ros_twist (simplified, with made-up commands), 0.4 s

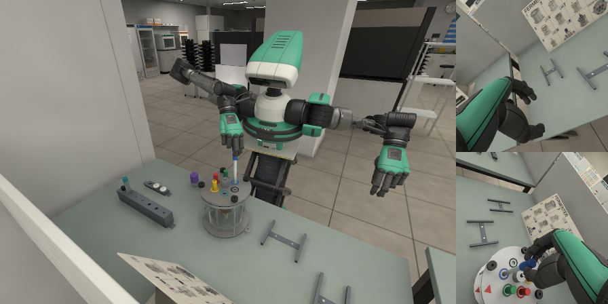R 438 -17 328, 1 0 -100, 76 64 1, 10, tips 14 33 124, 24 57 125, 7 59 125, -10 43 56, -22 41 51. L 340 441 263, 0 -1 -100, -100 -1 0, 46, tips 15 -16 124, 24 -77 125, 6 -77 125, -10 -40 66, -22 -39 60. Base. Camera 1019 253 703, -76 -40 -51, -46 89 -1

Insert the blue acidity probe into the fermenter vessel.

right_twist: {linear: {x: -0.003, y: 0.001, z: -0.050}, angular: {x: 0.00, y: 0.00, z: 0.00}}
right_gripper: {position: 0.000}
right_thumb: {thumb_x: 0.000, thumb_y: 0.000, thumb_z: 0.000}
right_index: {index_x: 0.000, index_y: 0.000, index_z: 0.000}
right_middle: {middle_x: 0.000, middle_y: 0.000, middle_z: 0.000}
right_ring: {ring_x: 0.000, ring_y: 0.000, ring_z: 0.000}
right_little: {little_x: 0.000, little_y: 0.000, little_z: 0.000}
left_twist: {linear: {x: 0.000, y: 0.000, z: 0.000}, angular: {x: 0.00, y: 0.00, z: 0.00}}
left_gripper: {position: 0.046}
left_thumb: {thumb_x: 0.000, thumb_y: 0.000, thumb_z: 0.000}
left_index: {index_x: 0.000, index_y: 0.000, index_z: 0.000}
left_middle: {middle_x: 0.000, middle_y: 0.000, middle_z: 0.000}
left_ring: {ring_x: 0.000, ring_y: 0.000, ring_z: 0.000}
left_little: {little_x: 0.000, little_y: 0.000, little_z: 0.000}
cmd_vel: {linear: {x: 0.000, y: 0.000}, angular: {z: 0.000}}
